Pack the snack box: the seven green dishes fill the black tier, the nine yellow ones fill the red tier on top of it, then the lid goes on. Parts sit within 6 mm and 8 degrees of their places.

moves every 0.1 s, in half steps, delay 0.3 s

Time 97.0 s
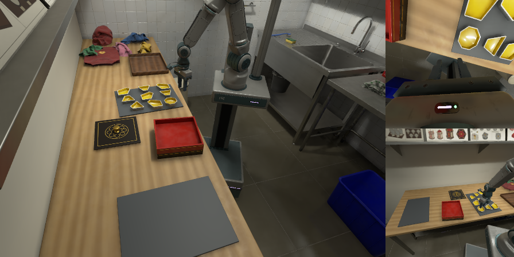C540 R492667544500600500440500580038e543538551

R501500496 B504501491
B522501480
R499500496 B538500460
B551498441
B556497435
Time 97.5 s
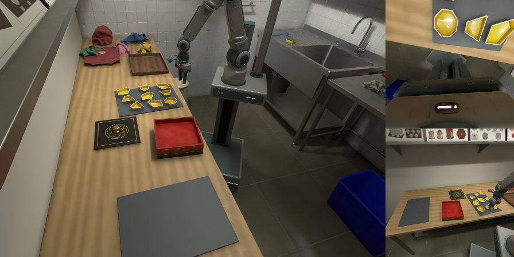C540 R491667556500600500445500584038e543538557

R500502502 B554497439
B544498450
R501500502 B529499466
hold
R502498500
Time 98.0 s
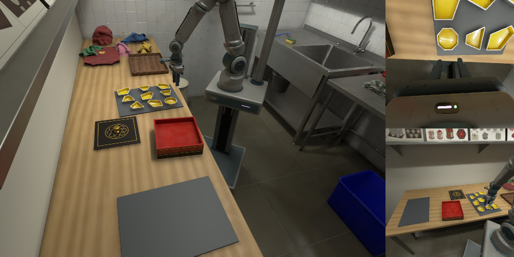C540 R479668548500600500461500592038e530538540

hold
hold
hold
hold
hold
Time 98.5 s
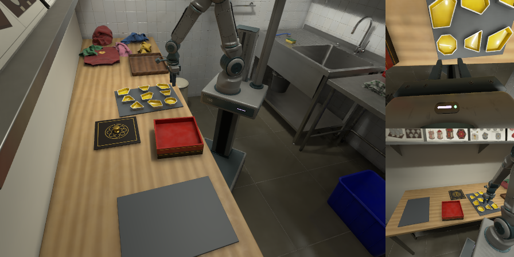C540 R477667548500600500465500594038e528538538

hold
R495522495
R492546492
R488560491
R488558491500500498500
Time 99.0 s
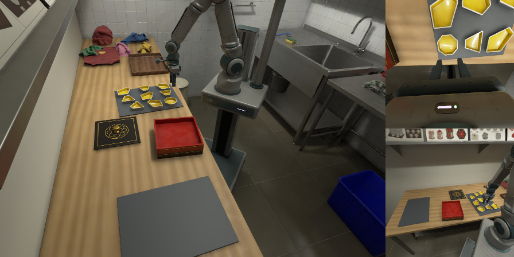C540 R477668547500600500465500594038e527538538

R490556491
R492558492
R493558496
R497554497
R498536500
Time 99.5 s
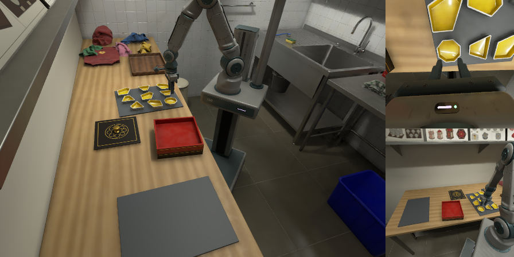C540 R474682545501600500465500594038e512546536

R500518500
R500504500
hold
hold
R500514500502500500500
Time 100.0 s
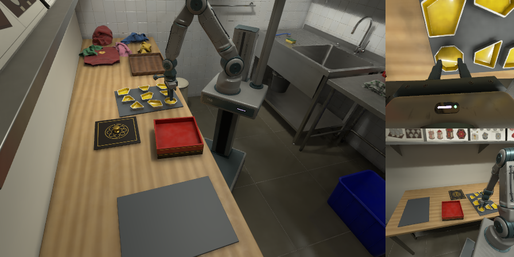C540 R474691545501600500465500594038e504551537

R502528500
R502536499
R500530500
R500520500
R500512500500498500516
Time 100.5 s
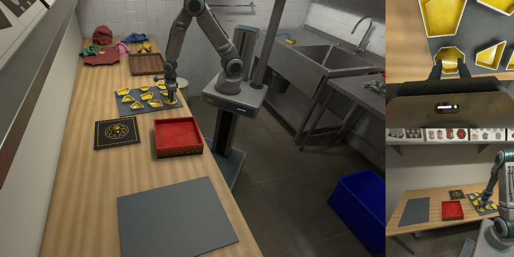C540 R474695545501600501465499594038e502553536

hold
hold
R500500500
hold
hold
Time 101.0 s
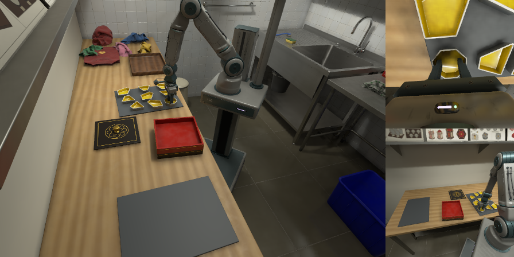C540 R474699545501600501464499593038e498556538

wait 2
R500474500500502500506
R500446498500500500500
R503424488
R504422474500494500500
R506428442500488500500
